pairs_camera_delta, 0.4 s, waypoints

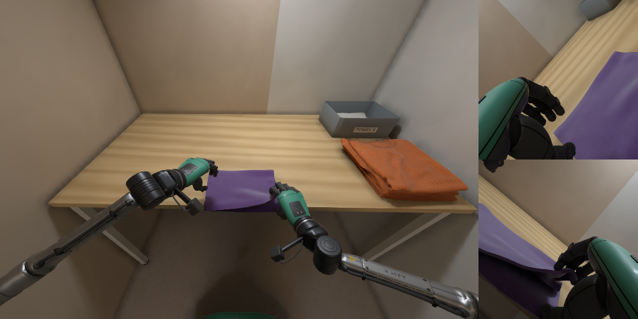R 124 144 547, -15 18 97, -20 -97 15, 46, tips 15 18 124, 21 80 124, 4 78 124, -12 74 122, -28 75 110. L -101 70 532, 15 44 88, -47 82 -33, 38, tips 15 -20 124, 21 -73 125, 4 -73 125, -13 -74 121, -28 -76 109. Base. Head 0 34. Camera 506, 0 -75 -66

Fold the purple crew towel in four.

R: position x=+0 y=+11 z=-12 rotation rx=+7.1 ry=+1.0 rz=+3.5 grip=-5 thumb thumb_x=+0 thumb_y=+3 thumb_z=+0 index index_x=-1 index_y=-4 index_z=+1 middle middle_x=+1 middle_y=-1 middle_z=+2 ring ring_x=+0 ring_y=+0 ring_z=+0 little little_x=+0 little_y=+0 little_z=+0 | L: position x=+38 y=-32 z=+15 rotation rx=-4.5 ry=+7.8 rz=+13.4 grip=-1 thumb thumb_x=+0 thumb_y=+0 thumb_z=+0 index index_x=+0 index_y=+0 index_z=+0 middle middle_x=+0 middle_y=+0 middle_z=+0 ring ring_x=+0 ring_y=+0 ring_z=+0 little little_x=+0 little_y=+0 little_z=+0 | base forward=+0 left=+0 turn_left=+0.0
